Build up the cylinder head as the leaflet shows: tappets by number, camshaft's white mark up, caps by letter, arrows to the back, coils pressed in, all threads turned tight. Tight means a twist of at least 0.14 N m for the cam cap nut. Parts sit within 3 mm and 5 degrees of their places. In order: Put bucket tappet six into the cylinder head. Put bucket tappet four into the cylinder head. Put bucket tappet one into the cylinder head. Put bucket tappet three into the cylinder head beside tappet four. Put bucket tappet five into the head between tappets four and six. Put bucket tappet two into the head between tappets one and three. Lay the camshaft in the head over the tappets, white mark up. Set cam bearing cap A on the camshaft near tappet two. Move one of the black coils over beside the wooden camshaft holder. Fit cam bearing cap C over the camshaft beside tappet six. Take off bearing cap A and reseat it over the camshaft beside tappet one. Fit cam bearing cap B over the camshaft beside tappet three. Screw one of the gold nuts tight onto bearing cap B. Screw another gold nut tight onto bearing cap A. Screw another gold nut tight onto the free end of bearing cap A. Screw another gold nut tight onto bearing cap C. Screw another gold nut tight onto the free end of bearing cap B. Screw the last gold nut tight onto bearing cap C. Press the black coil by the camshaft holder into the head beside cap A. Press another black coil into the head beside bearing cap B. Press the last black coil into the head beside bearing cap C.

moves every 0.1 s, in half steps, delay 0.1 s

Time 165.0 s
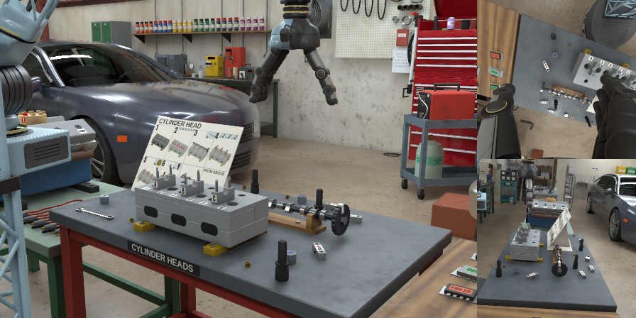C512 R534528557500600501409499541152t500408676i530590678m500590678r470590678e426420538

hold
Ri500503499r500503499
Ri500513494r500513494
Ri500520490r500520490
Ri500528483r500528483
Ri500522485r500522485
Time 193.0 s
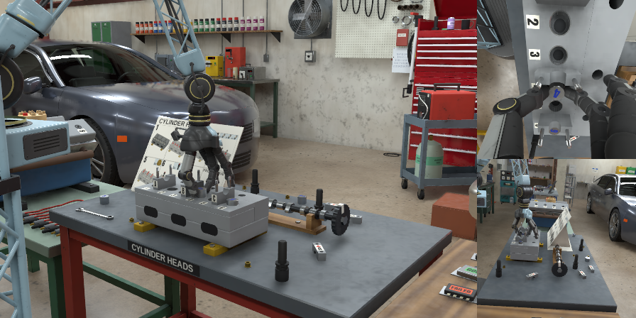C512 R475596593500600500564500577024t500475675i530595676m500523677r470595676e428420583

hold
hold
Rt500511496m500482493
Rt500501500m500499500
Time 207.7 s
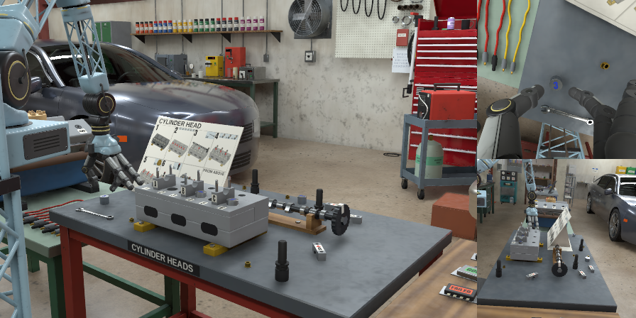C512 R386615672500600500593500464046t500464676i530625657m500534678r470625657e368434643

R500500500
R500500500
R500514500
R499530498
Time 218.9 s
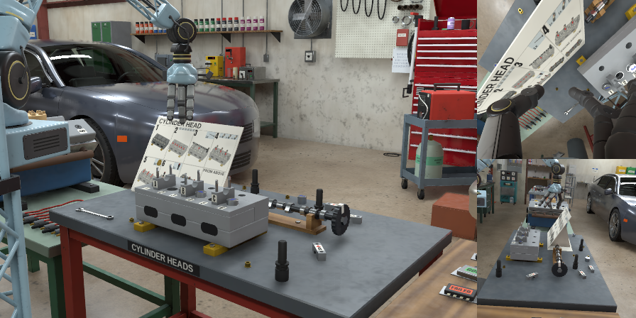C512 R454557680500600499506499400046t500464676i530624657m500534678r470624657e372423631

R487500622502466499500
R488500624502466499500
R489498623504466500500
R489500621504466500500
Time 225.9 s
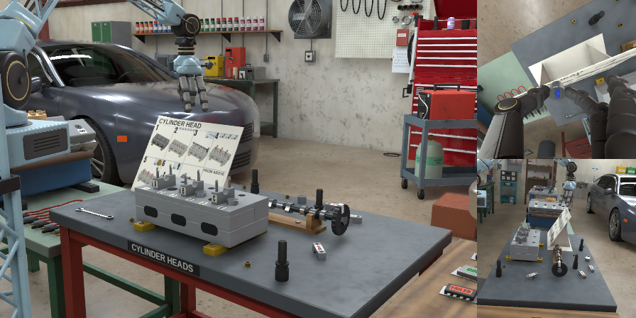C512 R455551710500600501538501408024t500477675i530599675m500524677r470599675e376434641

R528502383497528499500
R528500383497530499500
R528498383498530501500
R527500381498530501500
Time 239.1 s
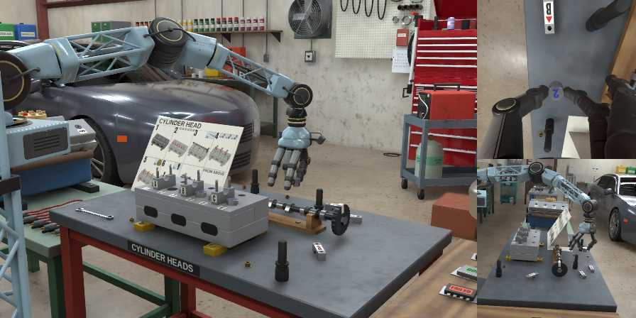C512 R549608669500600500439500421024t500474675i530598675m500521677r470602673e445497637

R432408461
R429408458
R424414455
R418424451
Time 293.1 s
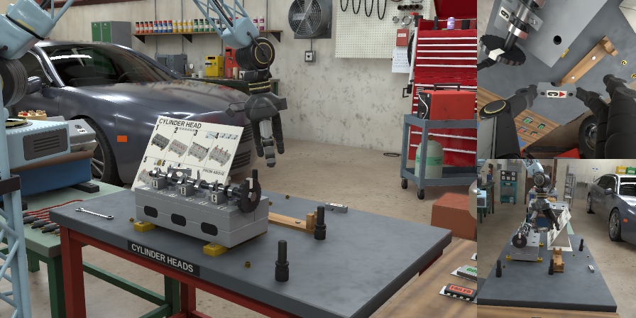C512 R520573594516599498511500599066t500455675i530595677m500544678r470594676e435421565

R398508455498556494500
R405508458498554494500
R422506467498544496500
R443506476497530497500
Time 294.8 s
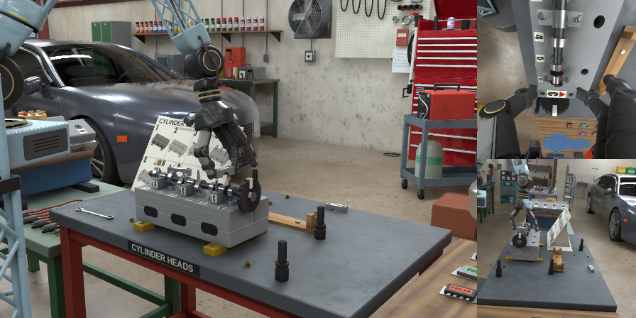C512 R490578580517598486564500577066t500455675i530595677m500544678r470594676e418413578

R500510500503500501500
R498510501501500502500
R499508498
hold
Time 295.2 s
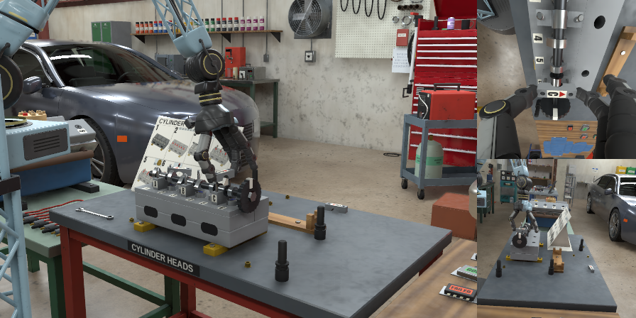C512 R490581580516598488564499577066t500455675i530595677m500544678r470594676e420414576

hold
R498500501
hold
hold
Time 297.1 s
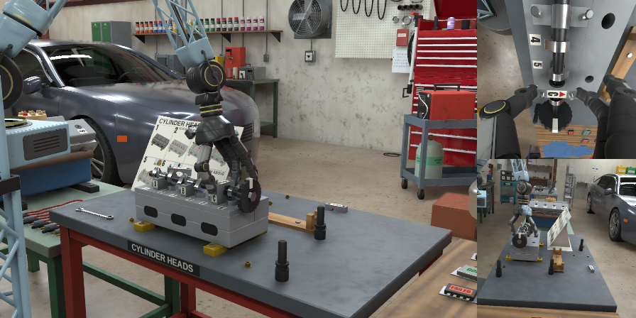C512 R491588580516598488564499577067t500454675i530595677m500545678r470594676e425417579

R499478498t500499500m500501500
R500466500t500499500
R500464500t500495500i500502499m500504500r500502499
R500472500t500490500i500516491m500508500r500515492
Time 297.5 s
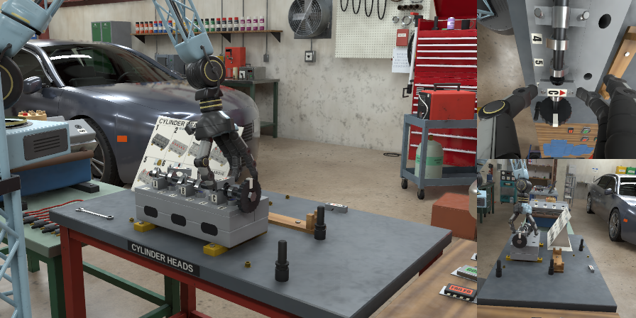C512 R491584580516598488564499577070t500453675i530595677m500547678r470594676e422415577

R500484500i500517491r500520489
Ri500516490r500522486
Ri500515489r500516489
Rt500499500i500512491r500511491
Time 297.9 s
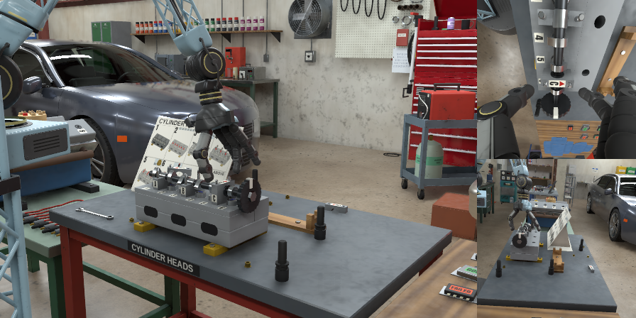C512 R491580580516598488564499577086t500444676i530611668m500554678r470613666e419413576

Ri500510492
R490496513501494502500t500498500m500496500r500504497
R475490534500482504500t500501500m500493500
R456486557499470509500t500505500m500489500
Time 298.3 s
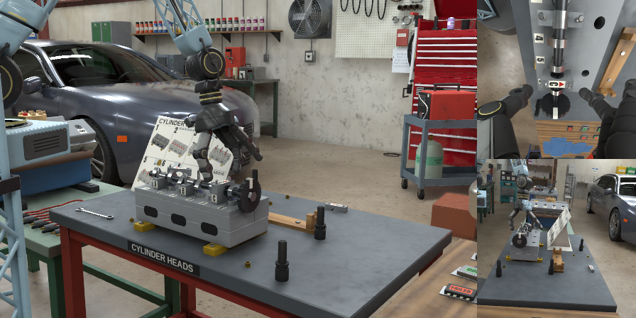C512 R490579581515598489563499578088t500443676i530623658m500554678r470623658e419413575

R438488581501458513500t500509500i500501499m500488500
R431490595502450514500t500511500m500488500
R426490599503446514500t500512500m500488500
R426490599506448515500t500512500m500488500
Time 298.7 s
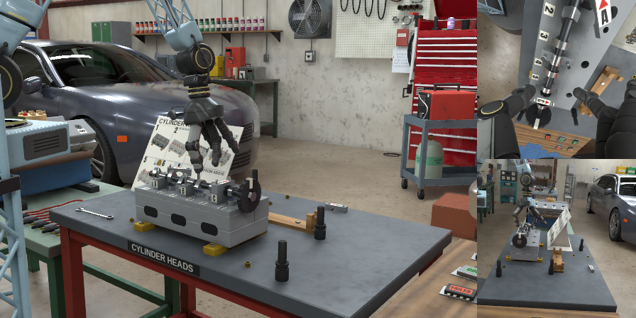C512 R478577597510599492537503593068t500449676i530624657m500541678r470625657e414410575

R428490594506450515500t500512500m500495500
R439492583505456513500t500512500m500496500
R453494564506466509500t500501500m500498500
R469500541505478507500t500504499i500496503m500489498r500496503
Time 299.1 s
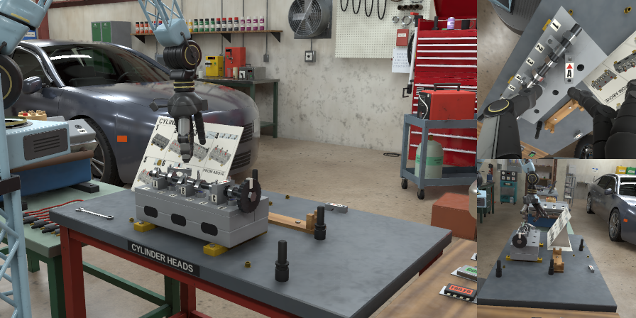C512 R463575617503600498500502600046t500462676i530625657m500532678r470625657e412409575

R487508516t500502500i500499500m500498500r500499500
R499512503t500505500i500501499r500501499
R500510500
R500506500t500502500i500501500m500497500r500501500
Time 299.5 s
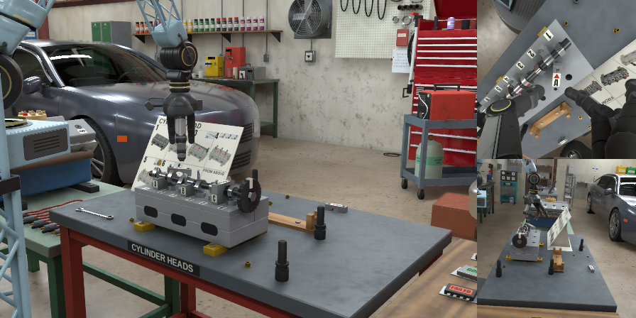C512 R459576623500600500491500600038t500466676i530623658m500527677r470623658e414410576

Rt500507498i500496504m500487497r500495504
Rt500500501i500500501m500500501r500499501
R500500500t500501501m500505501r500501499
Rt500499501
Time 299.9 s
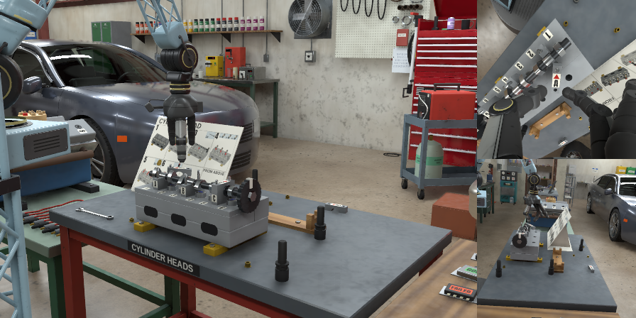C512 R459577623500600500491500600027t500470675i530623659m500521676r470622659e415410576

hold
hold
R498526501500504500500
R498548501500508500500
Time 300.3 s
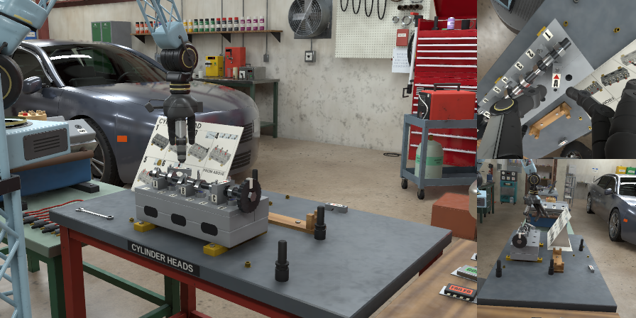C512 R459577623500600500491500600036t500469676i530624658m500529678r470625657e415410576

R500550500
R500534500
R497524499
R500518500
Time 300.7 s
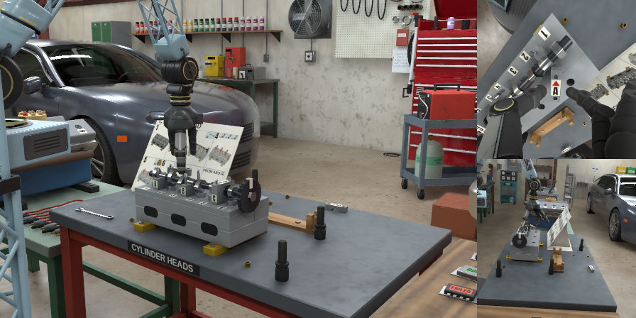C512 R459586623500600500494500600036t500469676i530624658m500529678r470625657e420415581

R500512500
hold
hold
hold
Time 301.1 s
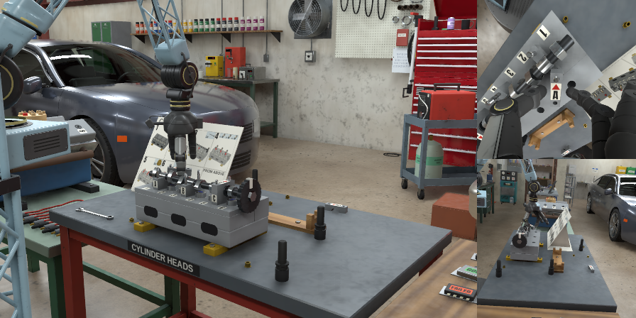C512 R458589623500600500494500600036t500469676i530624658m500529678r470625657e422417583

R502500499500502500500t500502500m500498500
Rt500505500m500495500
Rt500505500
Rt500505500m500495500
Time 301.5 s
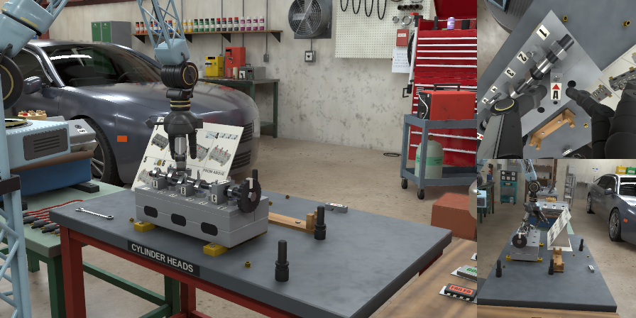C512 R459589623500600500495500600033t500471676i530624658m500527678r470625657e422417583

Rt500505500m500495500
Rt500505500m500495500
Rt500505500m500495500
Rt500505500m500495500
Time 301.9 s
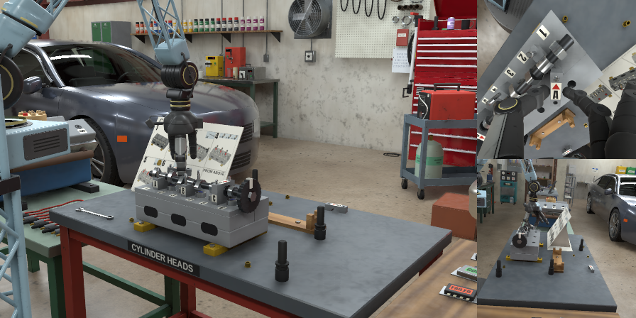C512 R459589623500600500495500600021t500477676i530624658m500521678r470625657e422417583

Rt500501500m500499500
Rt500506498i500499500m500491497r500498502
Rt500512495i500496504m500481492r500493506
Rt500517493i500492506m500474488
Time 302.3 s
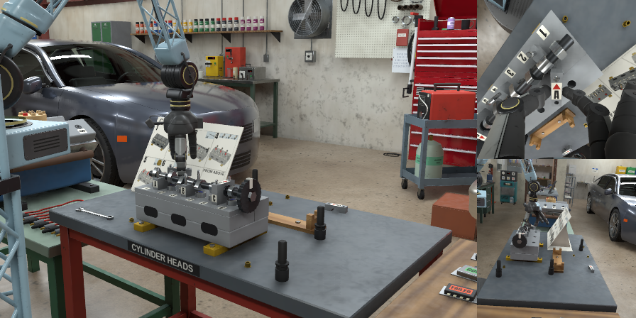C512 R459589623500600500495500600017t500479676i530623658m500519678r470625657e422417583

Ri500492506r500492506
Rt500517493i500492506m500475488r500492506
R498498501i500492505r500492506
R498496501i500492505r500492505
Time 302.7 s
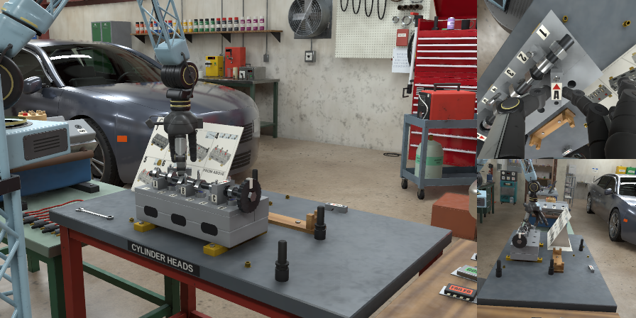C512 R459589623500600500495500600014t500480675i530614666m500517678r470615664e422417583

R500494500i500492505m500475489r500492505
R500490500i500492505r500492505
R500488500i500492504r500492505e495494489
R500486500i500495502r500492504e495492487
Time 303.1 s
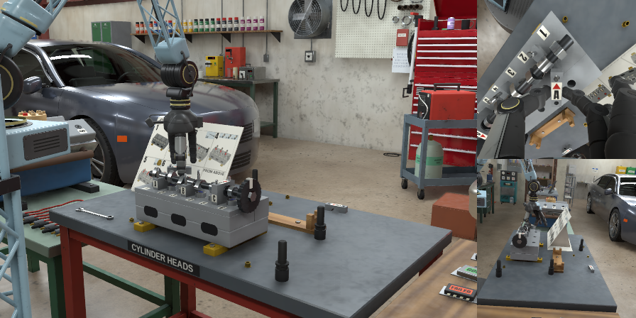C512 R459588623500600500495500600014t500480675i530604672m500517677r470606671e421416582

R500484500i500497501e491492489
R500482500i500496502r500496502e487490490
R498480501r500496502e487490490
R500480500e490490491
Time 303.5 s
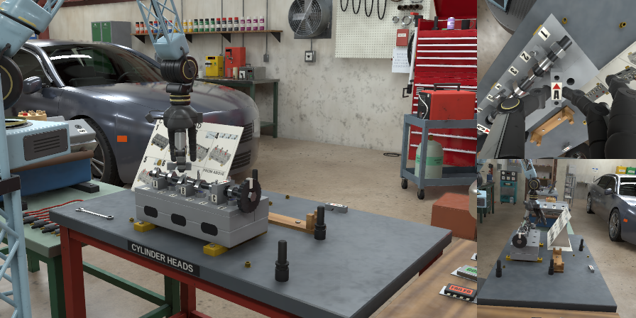C512 R459584623500600500495500600014t500480675i530598675m500517678r470598675e419414580

R500484500e490490491
R500484500e490492491
R500482500e487492490
R500480500e487490490
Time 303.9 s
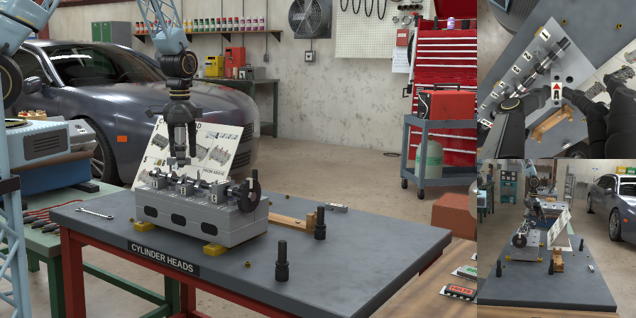C512 R459580623500600500495500600014t500480675i530595676m500517678r470595677e417412578

R499484498e490492491
R500490500e494494496
Re497498499
hold
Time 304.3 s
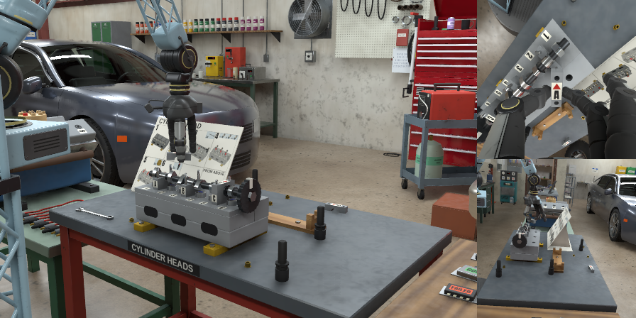C512 R459577623500600500495500600014t500480675i530595676m500517678r470595677e415411576

hold
R477492513499510498500
R452486530499520498500
R432488545499526498500
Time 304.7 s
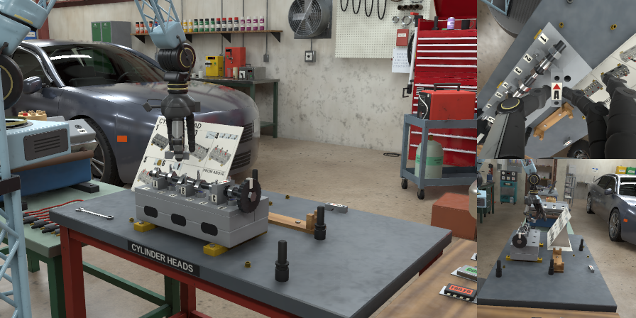C512 R456576625500600500500500600014t500480675i530595676m500517678r470595677e413410577

R425496550499532498500
R426512547499532498500e467498541
R432534545499528498500e486510551
R437550541499526498500e495520567
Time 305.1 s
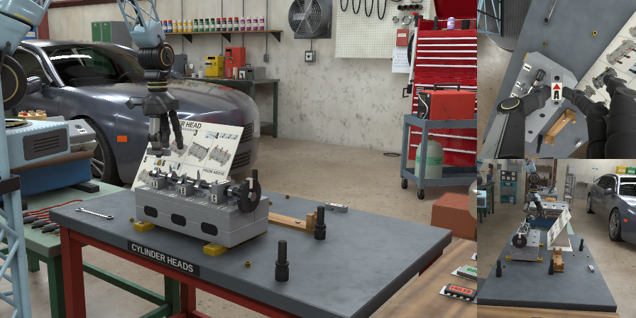C512 R440577635502600499523501597014t500480675i530595676m500517678r470595677e404408585

R444566538502524499500e496530581
R447580534502522499500e499542593
R449590534501520497500e497554605
R451596533501520497500e491562611
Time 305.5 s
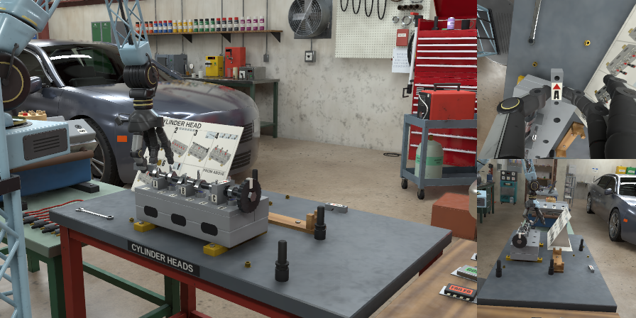C512 R428593643503600498540500592014t500480675i530595676m500517678r470595677e403415603

R452600530502520499500
R456602529502520499500
R466592522501516497500
R481574512
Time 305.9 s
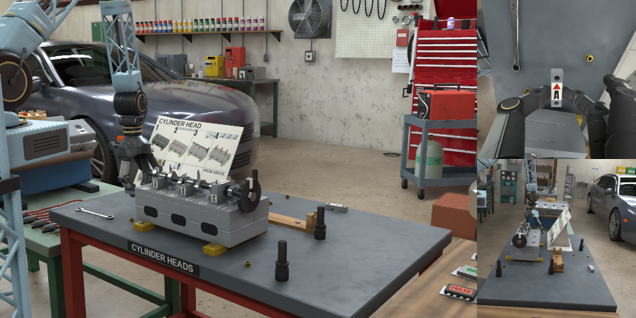C512 R418615649504600498553500585014t500480675i530595676m500517678r470595677e402430627

R493554503
R500536500
R500522500
R498514501
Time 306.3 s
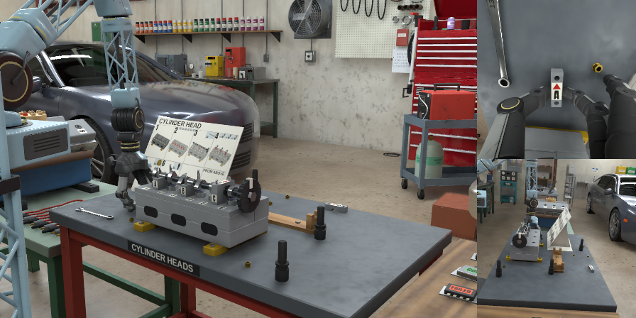C512 R417625650505600498555499584014t500480675i530595676m500517678r470595677e401441638

R500510500
R501512502
R501514502
hold
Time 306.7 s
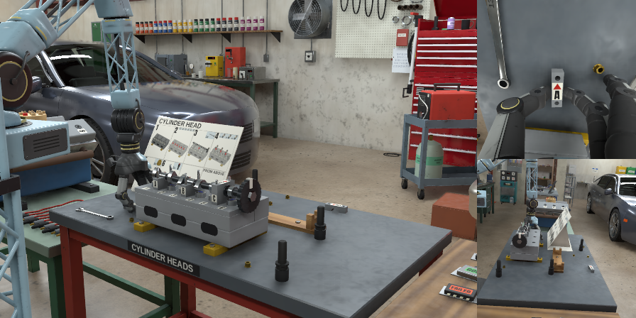C512 R417626650504600498554500584013t500481675i530595676m500518678r470595677e401442639

hold
hold
R500510500t500509497m500485494
R500504500t500501500m500498500
Rt500499500m500501500
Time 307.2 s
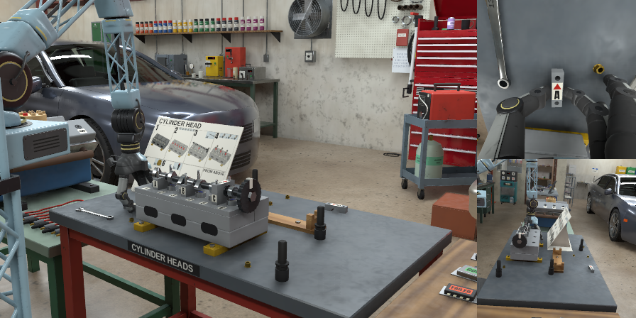C512 R417626650504600498554500584014t500481675i530595676m500518678r470595677e402442639

R500502500
R500498500t500499500
R500492500t500498500m500501500
R499480498t500495500m500504500
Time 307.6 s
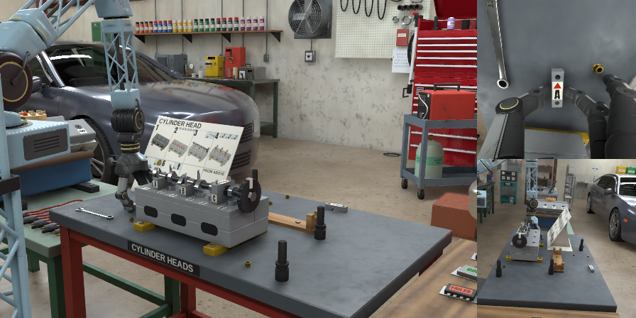C512 R417626650505600498554499584018t500479675i530595676m500520678r470595677e401442639

R499470498t500490500i500514492m500509499r500515492
R500470500t500487501i500522487m500512500r500520488
R501472502t500487501i500523485m500512500r500521487
R500466500498492501500t500487500i500515489m500511500r500516489
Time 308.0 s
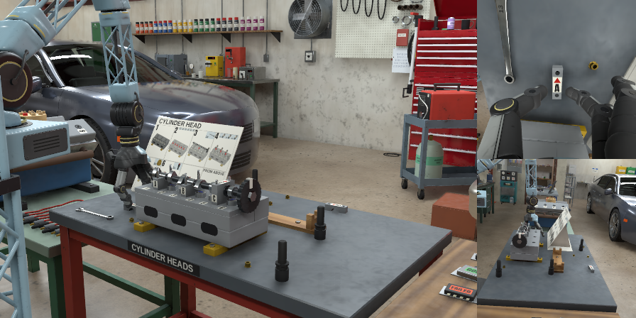C512 R417620650505600498554499584037t500469675i530611668m500530678r470609669e400437635

R499460498498480501500t500487500i500510492m500511500r500511491
R500472500499458503500t500487500m500511500r500507494
R498490501499438503500t500488500i500504497m500512500
R499500503497428503500t500488500m500512500
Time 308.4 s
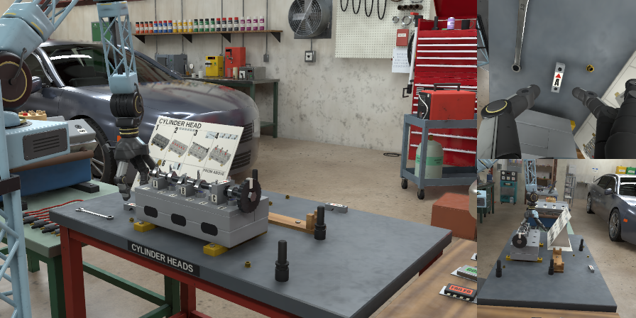C512 R416613650504600498540500592061t500457676i530623658m500541678r470622659e400431629

R498498501497426503500t500490500m500510500
R500498500499426503500
R498498501499426503500
R498498501499426503500
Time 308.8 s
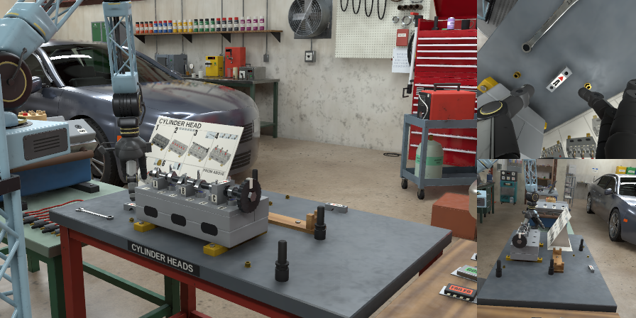C512 R416613651503600499478502598086t500444676i530625657m500553678r470624657e405431626

R498498501499426503500
R498500501499428503500
R499500503501434502500
R499498503501446502500
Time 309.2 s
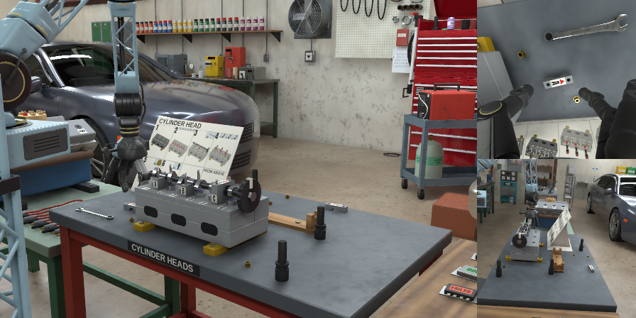C512 R416613651502600499434502575087t500444676i530625657m500554678r470624657e411431622

R500498500501462502500
R502506499501482502500
R500512500
R500510500500500500500
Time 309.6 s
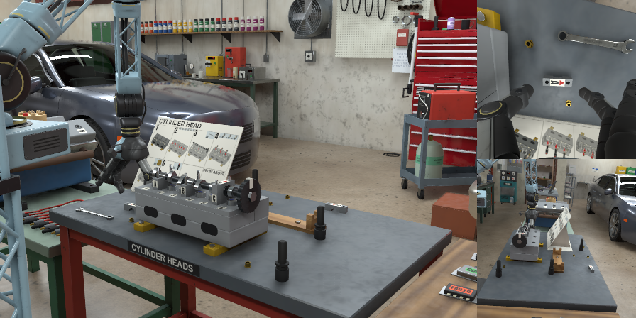C512 R415613651500600500415500552087t500444676i530625657m500554678r470624657e416432619

R500506500
R500504500
R500504500
hold
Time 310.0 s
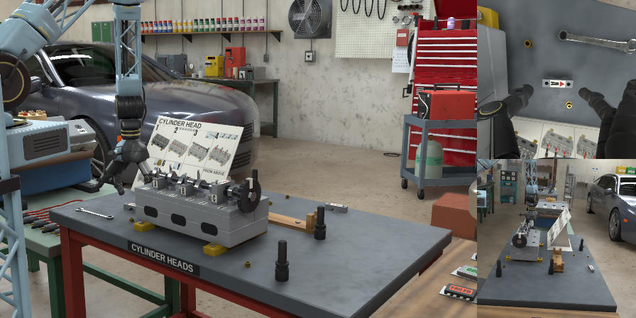C512 R416615651500600500415500552087t500444676i530625657m500554678r470624657e416433621

hold
hold
R496522502
R495544504
R497546503
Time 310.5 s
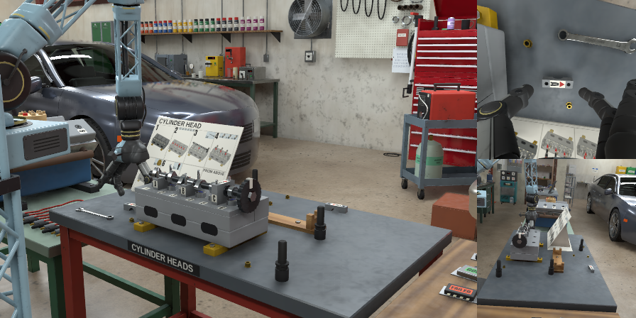C512 R415617651500600500415500552087t500444676i530625657m500554678r470624657e415435623

R501532502
R500520500
R498518501
R500510500
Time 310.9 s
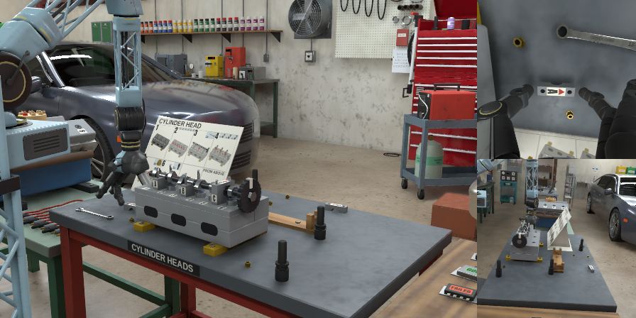C512 R415625652500600500415500552087t500444676i530625657m500554678r470624657e413441631

R500502500500498500500
hold
hold
R500500500t500502500m500498500
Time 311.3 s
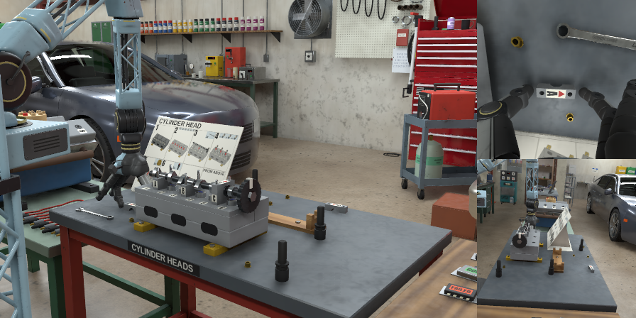C512 R415626652500600500414500552087t500444676i530625657m500554678r470624657e413442632

Rt500505500m500495500
hold
Rt500505500m500495500
Rt500505500m500495500
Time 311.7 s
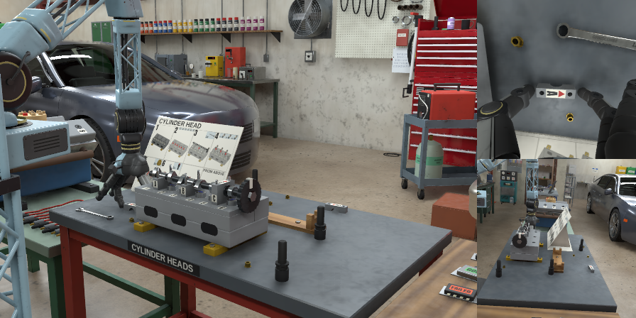C512 R415626652500600500414500552081t500447676i530625657m500551678r470624657e413442632

Rt500505500m500495500
Rt500505500m500495500
Rt500505500m500495500
Rt500505500m500495500
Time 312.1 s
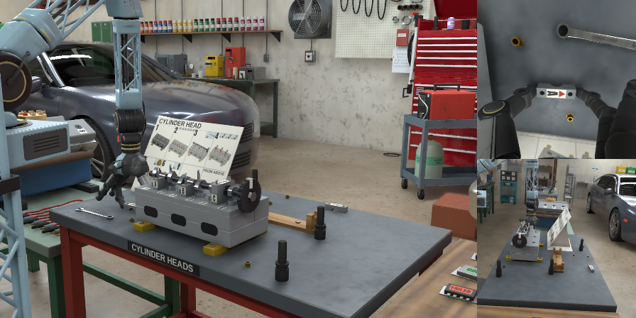C512 R415626652500600500414500552070t500452676i530625657m500546678r470624657e413442632

Rt500503500
Rt500508499i500497503m500486498r500495504
Rt500514498i500493506m500477496r500493506
Rt500516497i500491507m500475495r500493506
R500496500t500518497i500492506m500475495r500492506
R500490500i500492506r500492506
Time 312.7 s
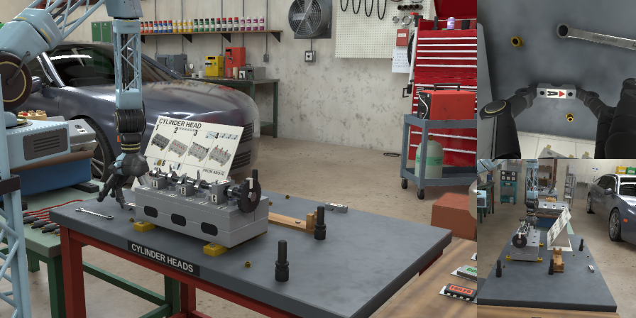C512 R415626652500600500414500552066t500454676i530619662m500543678r470619662e413442632

R500484500i500492505m500475495r500492506
R499478498i500492505r500492505
R501458497500502500500i500492505r500492505
R503436497500506500500i500492505r500493504
